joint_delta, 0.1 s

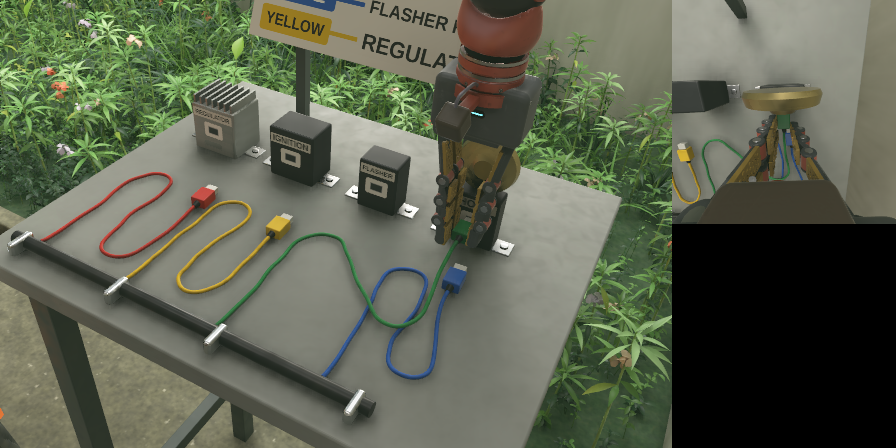R joints 15 43 22 68 0 46 -24, 714 -188 56, 0 -1 -100, 16 -99 1, 18. Torso joints 262. Camera 163 -429 509, 63 47 -62, 62 -78 4

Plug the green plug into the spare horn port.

R498509495488500507502482
